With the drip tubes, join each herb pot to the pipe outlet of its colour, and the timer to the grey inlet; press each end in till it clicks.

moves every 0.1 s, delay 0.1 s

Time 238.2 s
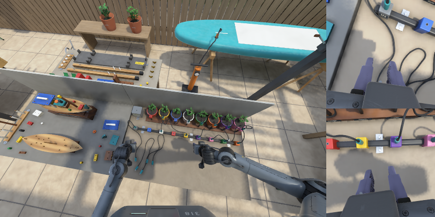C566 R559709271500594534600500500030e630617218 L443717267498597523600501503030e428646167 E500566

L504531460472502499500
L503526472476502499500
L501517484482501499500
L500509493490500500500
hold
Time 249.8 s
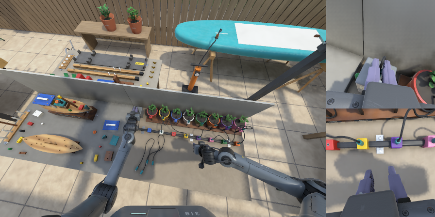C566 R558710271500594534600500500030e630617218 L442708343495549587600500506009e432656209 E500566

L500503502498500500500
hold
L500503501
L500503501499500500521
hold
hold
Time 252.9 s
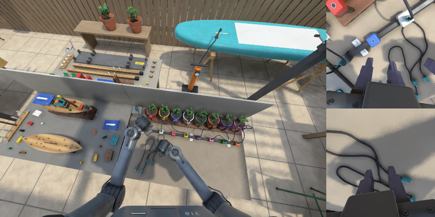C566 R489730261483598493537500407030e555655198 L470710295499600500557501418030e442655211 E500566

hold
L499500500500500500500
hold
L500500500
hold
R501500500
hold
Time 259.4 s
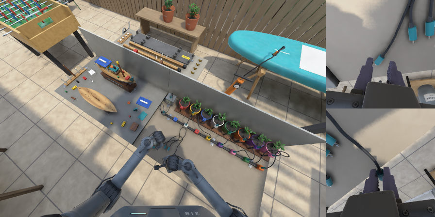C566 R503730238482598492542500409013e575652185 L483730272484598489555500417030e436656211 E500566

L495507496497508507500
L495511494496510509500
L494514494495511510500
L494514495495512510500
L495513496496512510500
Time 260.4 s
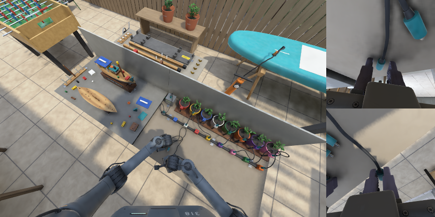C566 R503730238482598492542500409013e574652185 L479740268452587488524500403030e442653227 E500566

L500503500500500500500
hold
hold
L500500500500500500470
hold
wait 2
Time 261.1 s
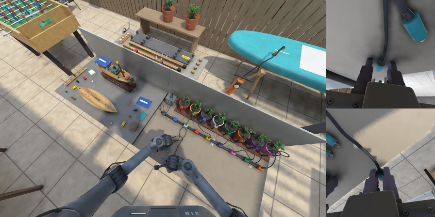C566 R503730238482598492542500409013e575652185 L479741268451587488524500403027e442653228 E500566

hold
hold
hold
hold
R506491506503497498500 L503494503502498496500
R514481514507494495500 L507486507505497492500
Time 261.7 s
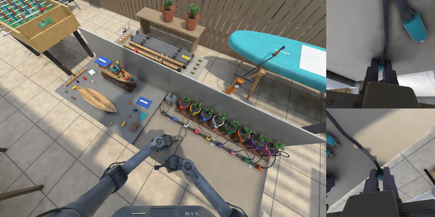C566 R504728239483598493544501410013e576652186 L479740269454588489525501403013e441653227 E500566

R527473527511490493500 L513479515509495486500
R538468537515486491500 L520474524512493482500
R544469545517484490500 L525474529513492480500
R547473547517484489500 L528476532513492479500
R547476549517484489500 L528479534513492479500
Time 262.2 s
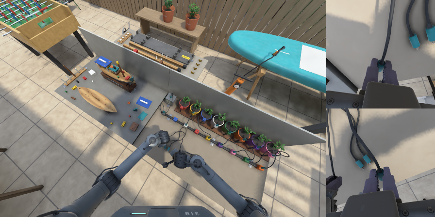C566 R524712259499598519566515427013e596648199 L490727282485599505539510408013e434654221 E500566

R547479549517485490500 L528482536513492480500
R547481550517485490500 L529484537513493480500
R548483550517484490500e553442553 L530485537514492479500
R548486549516484490500e541444537 L530488537513492479500
R547488546516485491500e529452527 L529491535513493480500
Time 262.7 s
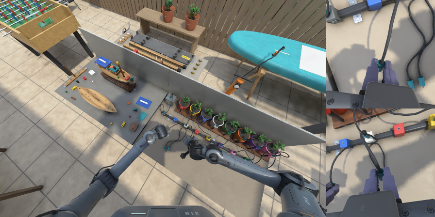C566 R550702286506587550588519456013e625622227 L506718302521593529557513419013e431654224 E500566

R548489549517485490500e521462517 L529493537513493480500
R548492550518485490500 L529496538513492480500
R544497547518485490500 L528501535513492479500
R540501543518484490500 L525506531514492479500
R531505535517485490500 L518509525513492480500
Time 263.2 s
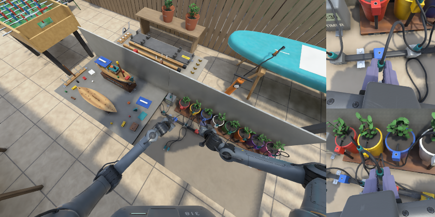C566 R575699312502565576599510489013e632609231 L522717322547569555572506431013e437653228 E500566

R522508526516486491500 L513510518512493482500
R512510516511490494500 L507509510509495487500
R507508508506494496500 L504508504505497493500
R502505503 L502505501502498497500
hold
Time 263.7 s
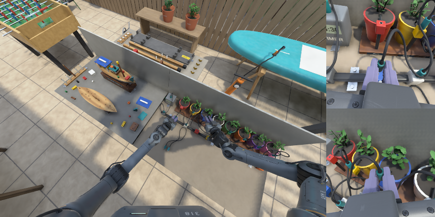C566 R583703321495550586600499506013e629612232 L526720327554550568578500438013e444652228 E500566

L500501500
hold
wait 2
R500506500 L500506500
R500512500 L500511499
R500512500 L500511499
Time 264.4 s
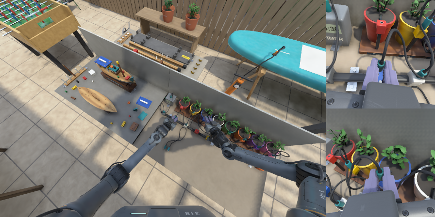C566 R583704321495550586600500506013e628614232 L526723327554550568578500438013e445652229 E500566

R500509500e495504504 L500509500
R501507500e496503504 L500507501
R500505501 L500506500
R500505500 L500505499
R500505499 L500505499
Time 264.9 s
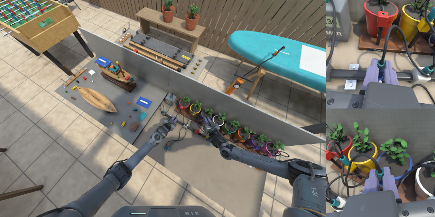C566 R583709321495550586600500505013e626616233 L526727327554550568578500438013e447651231 E500566

R500509496499500500500 L498509497499501501500
R500513494498500500500 L496512495498500502500
R500517491496500500500 L494517493497500503500
R500519489495500499500 L493520491496500503500
R499523486494500498500 L491524489495500504500
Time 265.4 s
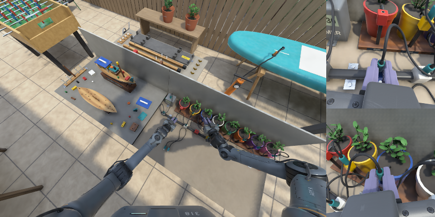C566 R583711321495549587600501505013e625618233 L526728327555549568578500437013e448651231 E500566

R499524484493499498500 L490527487494499505500
R500524485493499499500 L490527488494499505500
R500522488 L492523489495500504500
R500512494495500499500 L495511494497500503500
R500503499497500499500 L498502498498500502500
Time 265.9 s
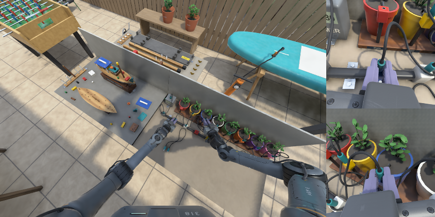C566 R583712320495548587600500506013e625619232 L526730327555549568578500437013e449651231 E500566

R500501500498500499500 L499500499498500501500
R500500500
hold
hold
R500500500500500500517 L499500499500500500517
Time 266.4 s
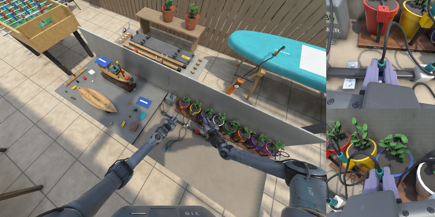C566 R583711321495550586600500506013e625618233 L526729327555550568578500437013e449650232 E500566

hold
hold
hold
hold
hold
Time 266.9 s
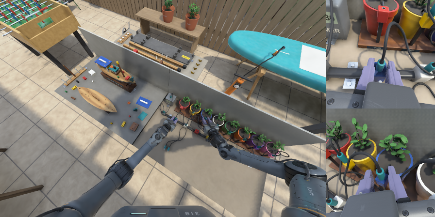C566 R583711321495550587600500506030e625618233 L526729327555550568578500437030e449651232 E500566

R500496496499500500500 L498496498499499501500
R499488488496501500500 L494489493497499502500
R492482476491502501500e517477494 L490481485492499505500e473508480
R481479465484503502500e519472493 L485474476486498508500
R471483458480505502500e515476494 L482471469483497511500
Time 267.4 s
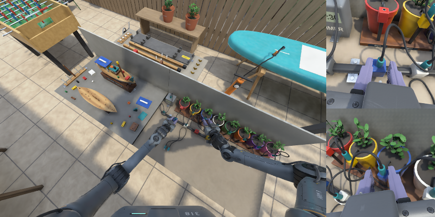C566 R580706313496558581600501503030e632609230 L522723322550559564579499439030e439654224 E500566

R462494453477505503500 L479474462481496512500
R457505453476505503500 L477481457481496512500
R459510456478505502500 L477491457482497512500
R462512458480504502500 L478498459483497511500
R465514459480504502500 L479504459483497510500
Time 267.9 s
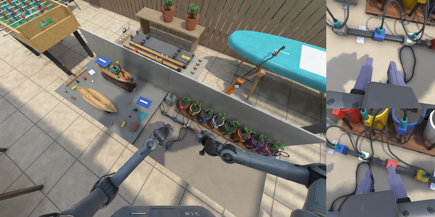C566 R560705289499586551600505493030e630610232 L511713301531586541583497445030e432655211 E500566

R466516458480504502500e475531513 L478508458483497510500
R465518456479505502500e468536514 L477512458483497511500
R464521453477505502500e459540513 L476518455481496512500
R463525451476506502500e455539511 L476524455479496513500
R465527453475506502500 L478528458479496513500
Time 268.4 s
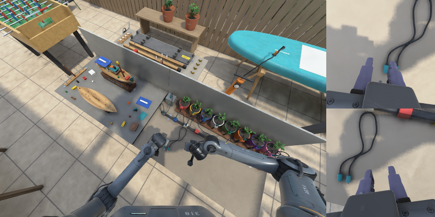C566 R541714265498599515598505483030e613629238 L498719277510599511587497452030e434656202 E500566

R471525461477505502500 L483526467481497512500
R481519473481504501500 L489520479484497510500
R490512485487503501500 L495512489489498507500
R496505495493501501500 L499505496
R499502498498500500500 L500502499499500501500
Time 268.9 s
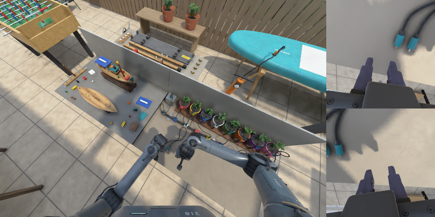C566 R530724250495598482597500475030e600637241 L491729264492598483590500456030e440656204 E500566

R500501500
hold
hold
hold
L500500501
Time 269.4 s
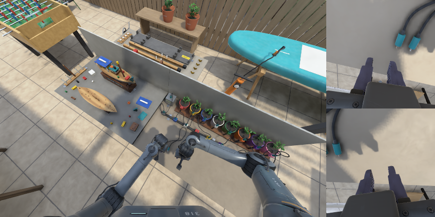C566 R529725250495598481597500475030e600637241 L491729264492598483590500456030e440656204 E500566

hold
hold
hold
B502499496
B508496484
R501500502 B516491467
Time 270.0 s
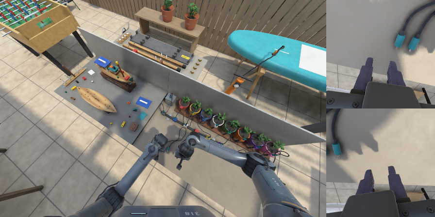C566 R529725249495598481597500475030e600637241 L491729264492598483590500456030e441656204 E500566

B521488456
B521488458
B515492470
hold
R498501497
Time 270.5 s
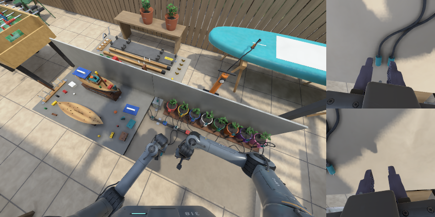C566 R530725250495598482597500475030e600637241 L491729264492598483590500456030e440656204 E500566

hold
hold
hold
hold
hold
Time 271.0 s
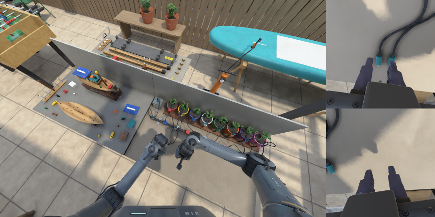C566 R530725250495598482597500475030e600637241 L491729264492598483590500456030e440656204 E500566

hold
L496508496494499503500
L491517492487498506500
L492520492484498507500
L494520493484498507500
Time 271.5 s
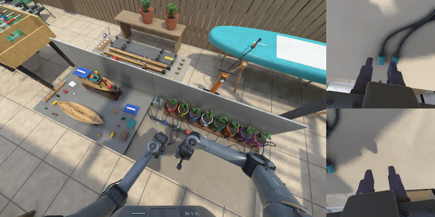C566 R530725250495598482597500475030e600637241 L488735261485593467591500458030e446655209 E500566

L496515495487498506500
L498509497492499504500
L499506499496500502500
L500504499
hold
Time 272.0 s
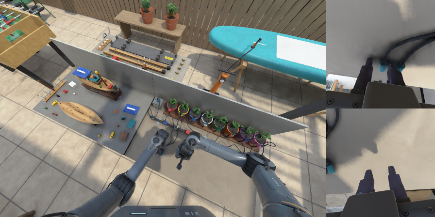C566 R530725250495598482597500475030e600637241 L487741260480586454592500460030e452653217 E500566

hold
L500500500500500500470
hold
hold
hold
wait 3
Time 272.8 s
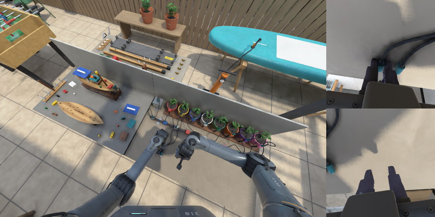C566 R530725250495598481597500475030e600637241 L487741260480587454592500460013e452654217 E500566

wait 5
L500500499
hold
hold
hold
R498500501 L497493501
R494500502500501500500 L493485503501500500500
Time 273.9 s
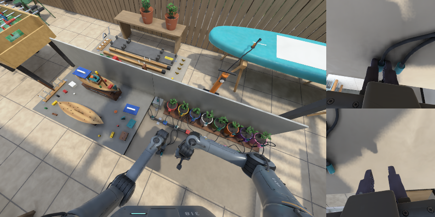C566 R530725250495598481597500475030e600637241 L487740259480587454592500460013e452654217 E500566

R480500507 L482482509504500498500
R466501512500501500500 L471481515507500497500
R457502515 L462484519510500496500
R455503516500501500500 L461489521511500495500
R457506516 L463493520510500496500
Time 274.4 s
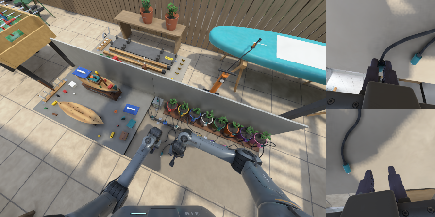C566 R514725255495598481596500473030e583641247 L473731267485593465592500460013e441656207 E500566

R460508515500501500500 L465496520510500496500
R470508511 L474498515510500496500
R481508507 L484499509509500497500
R493505502 L494500504505500498500
hold
